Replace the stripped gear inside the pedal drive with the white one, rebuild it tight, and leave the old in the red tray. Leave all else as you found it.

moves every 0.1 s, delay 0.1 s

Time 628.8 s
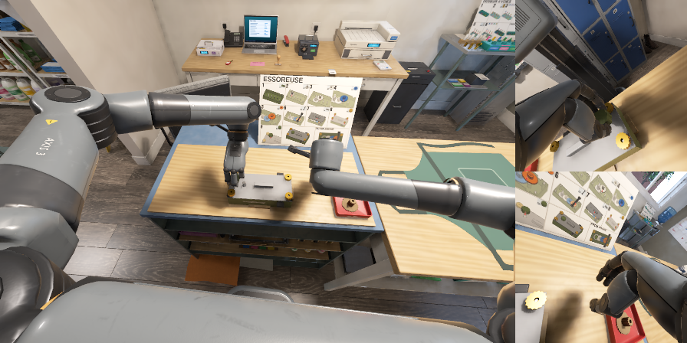C553 R554631348499600500560500580036t517521623i526573624m506573624r487540566e614565277 L483629343500600500507500600024t517473623i525433625m506432625r486458557e426549316 E506553

L509512499
L502510499
hold
hold
L500499500
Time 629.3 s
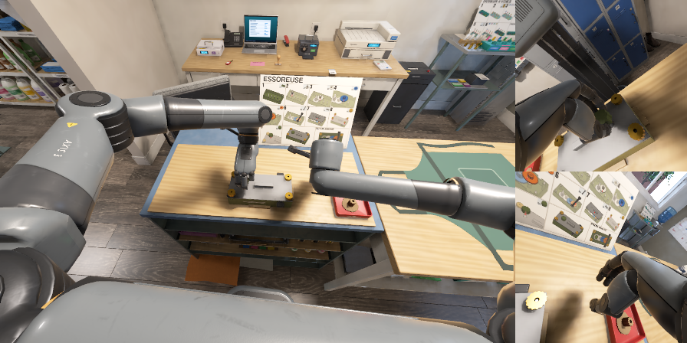C553 R554631348499600500560500580036t517521623i526573624m506573624r487540566e614565277 L489632343500600500507500600024t517473623i525433625m506432625r486458557e431552317 E506553

hold
hold
L500502501t502477493i499512497m500511496
L500505501501500500500t503470489i499516495m500515494e503500501
L500506501t503469488e502499500
L500506500t504469488i499517495m500516494
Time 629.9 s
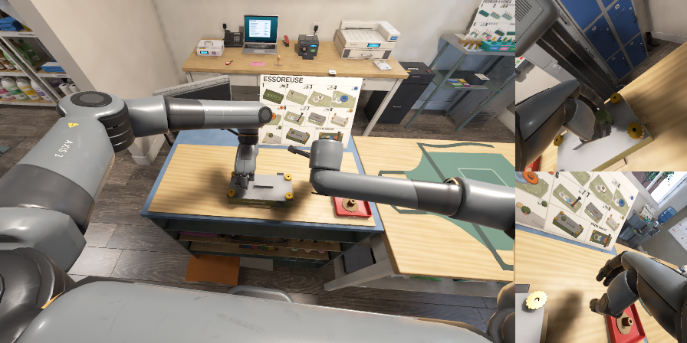C553 R554631348499600500560500580036t517521623i526573624m506573624r487540566e614565277 L489633343500600500507500600023t517473623i525433625m506432624r486458557e431552317 E506553

L500506500
L500506500
hold
hold
hold
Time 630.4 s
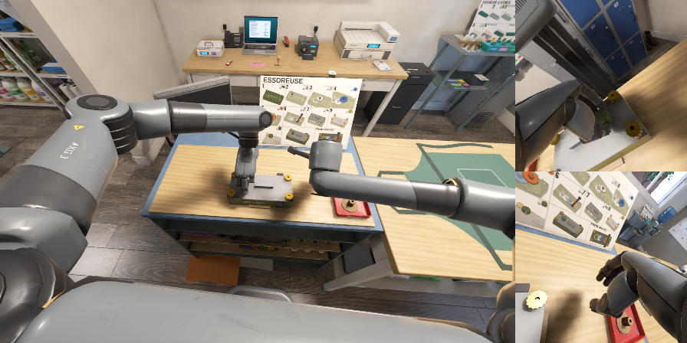C553 R554632348499600500560500580036t517521623i526573624m506573624r487540566e614566277 L489636344500600501507499600023t516472623i525433625m506432624r486458557e432554318 E506553

hold
L500505499
L500508499
L500509499
L500511500
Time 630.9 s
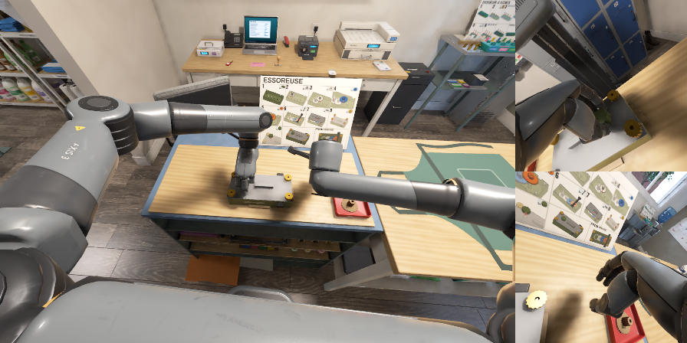C553 R554632348499600500560500580036t517521623i526573624m506573624r487540566e614566277 L489637344500600501507499600023t517472623i525433625m506433624r486458557e432555318 E506553

L500513500
L500512500
L500511499
hold
L500508500
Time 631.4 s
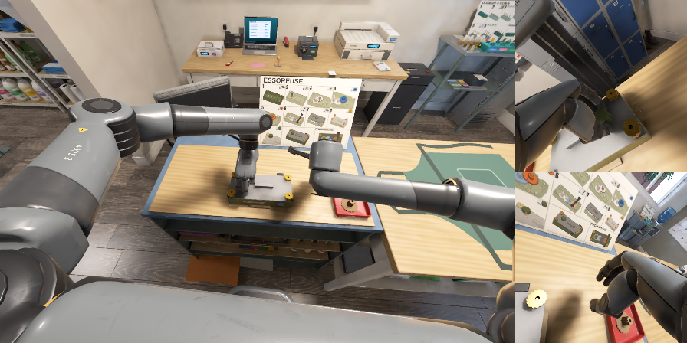C553 R554632348499600500560500580036t517521623i526573624m506573624r487540566e614566278 L489638344500600501507499600023t517472623i525434625m506433624r486458557e433556318 E506553

R501501502 L500504500
L500502500
L500500500
R499500500 L500499500
L500499500
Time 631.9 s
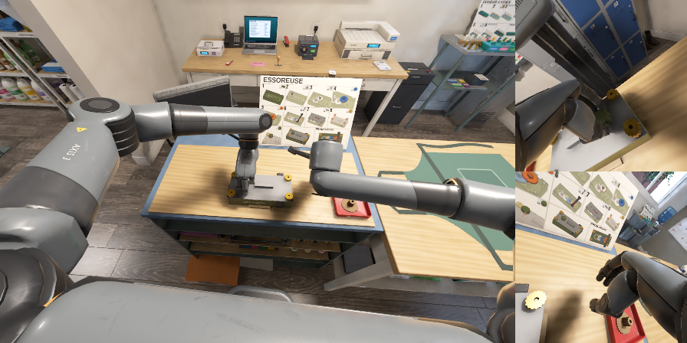C553 R554632348499600500560500580036t517521623i526573624m506573624r487540566e614566277 L489638343500600500507500600023t517472623i525434625m506433624r486458557e432555317 E506553

hold
hold
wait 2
L501499499
hold
hold
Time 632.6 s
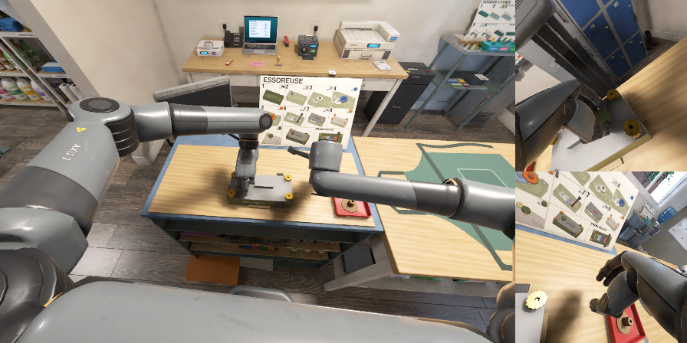C553 R554632348499600500560500580036t517521623i526573624m506573624r487540566e614566277 L489638343500600500507500600023t517472623i525434625m506433625r486458557e432555317 E506553

Lt503476492i499513496m500512495
Lt501492498i500504499m500504499
Lt500501500i500499500m500499500
Lt500501500i500499500
Lt500501500i500498500m500498500
Lt500501500i500498500m500498500
Lt500505500i501494500m500494500r500501501
Lt500511500i501490500m500490500r500501505
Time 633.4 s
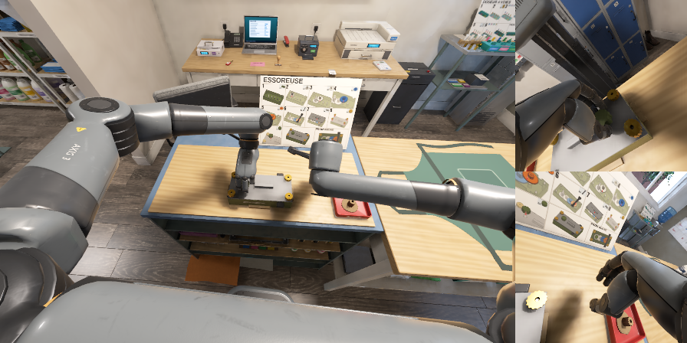C553 R554632348499600500560500580036t517521623i526573624m506573624r487540566e614566277 L489637343500600501507499600029t517476624i526430625m506430625r486458557e432555317 E506553

Lt500509500i501492500m500493500r500502506
Lr500502506
Lt500501500r500501505
hold
hold
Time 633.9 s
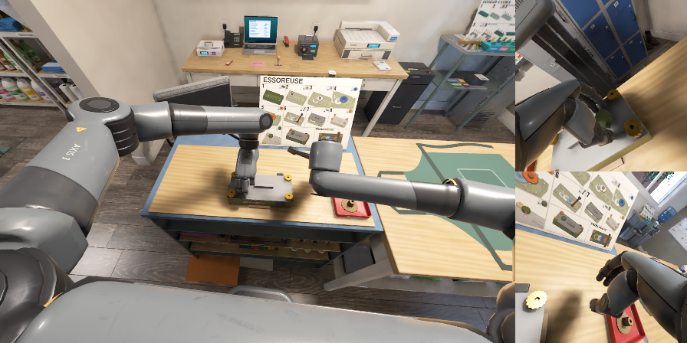C553 R554632348499600500560500580036t517521623i526573624m506573624r487540566e614566277 L489637343500600501507499600047t517485624i526422625m506422625r487460565e432555317 E506553

Lr500500501
L500500500500499500500
hold
L499498500500500500500
L499488500
L499478500e496487501
